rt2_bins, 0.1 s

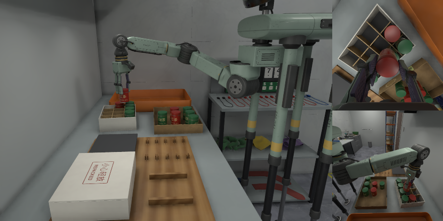R 795 -174 173, -2 0 -100, -66 -75 1, 47. Base. Camera 620 1063 440, -4 -95 -30, -100 4 -1

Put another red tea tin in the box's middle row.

0 134 129 125 128 128 129 165 128 128 128
